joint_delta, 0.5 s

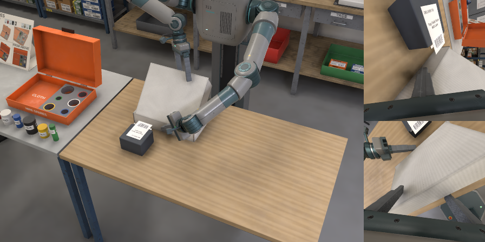R joints 122 25 -116 129 -90 52 146, 493 -26 1024, 22 23 -95, -65 -69 -31, 123. L joints 79 11 -104 41 -30 72 -10, 707 -32 850, -30 -73 -62, -23 -57 79, 0. Torso joints 693. Base. Camera 1958 737 2183, -66 -35 -66, -45 89 -3

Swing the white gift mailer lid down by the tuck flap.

R440491462557344470575498 L499499500496500502498500 B500500500
